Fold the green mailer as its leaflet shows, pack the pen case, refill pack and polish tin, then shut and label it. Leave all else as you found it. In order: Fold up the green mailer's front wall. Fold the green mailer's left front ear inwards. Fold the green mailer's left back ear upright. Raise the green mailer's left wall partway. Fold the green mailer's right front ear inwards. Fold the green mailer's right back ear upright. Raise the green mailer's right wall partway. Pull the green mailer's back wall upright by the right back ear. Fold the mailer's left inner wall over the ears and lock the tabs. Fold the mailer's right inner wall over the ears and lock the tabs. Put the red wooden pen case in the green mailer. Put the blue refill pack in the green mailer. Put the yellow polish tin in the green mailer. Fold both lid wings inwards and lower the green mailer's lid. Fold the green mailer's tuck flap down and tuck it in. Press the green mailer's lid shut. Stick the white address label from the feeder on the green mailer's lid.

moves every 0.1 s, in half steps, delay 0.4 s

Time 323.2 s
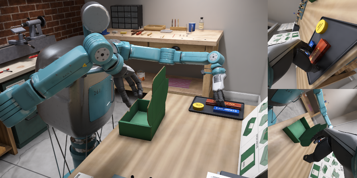C524 R493582428532594488535500594062t515508624i521585625m505585625e412569395 L599632512535593485539500592056t515488624i521417625m504418625e540592583

hold
Lt500495500m500505500
Lt500496500i500505500m500505500
Lt500496500m500505500
Lt500496500i501505500m500505500
Lt500496500i501505500m500505500
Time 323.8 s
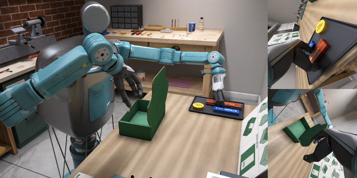C524 R493582428532594488535500594062t515508624i521585625m505585625e412569395 L599632512535593485539500592049t515485624i521421625m504422625e540592583

Lt500496500m500505500
Lt500496500i500505500m500505500
Lt500501500i500505500m500501500
Lt500501500i500505500
Li500505500
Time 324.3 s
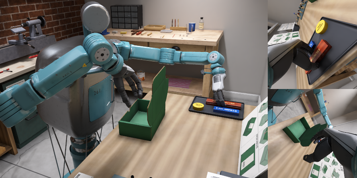C524 R493582428532594488535500594062t515508624i521585625m505585625e412569395 L599632512535593485539500592038t515479624i521425625m504429626e540592583

Li500505500
Li500506500
Lt500497499i500502499m500502499
Lt500492499i500503499m500503499
Lt501488498i500505498m500504499
Lt501488498i500507498
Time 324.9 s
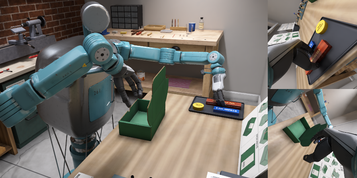C524 R493582428532594488535500594062t515508624i521585625m505585625e412569395 L599632512534593485539500592035t515480625i521432626m504430626e540592583

L501502498i500508498m500504499
hold
L499502497
L498502495i500507499
hold
L498502495
L498502495
L500502496
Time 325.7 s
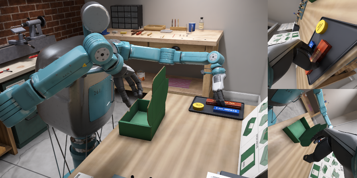C524 R493582428532594488535500594062t515508624i521585625m505585625e413569395 L599632512535593485539500592032t515478624i521432625m504431625e540592583

L501492498
L501476498
L499448497t500490498i500505498e506470502
L496424499t500492499i500504499m500502499
L478416507500494500500i500505499m500503499
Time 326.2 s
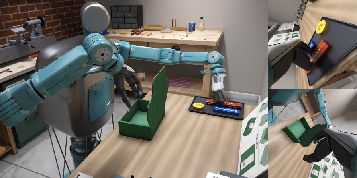C524 R493582428532594488535500594062t515508624i521585625m505585625e413569395 L599632511535593485539500592032t515479624i521433625m504432625e540592583

L446420513500484500500t500490498
L417440521500476500500i500507499m500504499
L396468524499470502500t501489498
L385488524499468502500i499507498e471492590
L380494526499466502500e472486577
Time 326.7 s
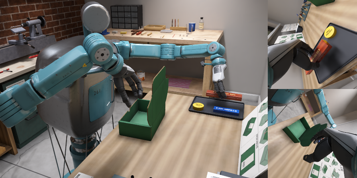C524 R493582428532594488535500594062t515508624i521585625m505585625e413569395 L597618511535593486538500593032t515479625i521432625m504431625e541586585

L380494526502466505500e476484555
L381494524510466513500e489482522
L382492523518464515500e502472494
L382494523521462517500
L384492521523462518500
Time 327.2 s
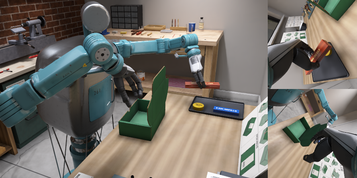C524 R493582428532594488535500594062t515508624i521585625m505585625e413569395 L570609518538592496511500599032t515478624i521432625m504431625e535582609

L384494517526462516500
L388494495523458511500
L398496458513452499500e526430362
L416498422501450486500e502392340
Re498500499 L437498398493452478500e470374334
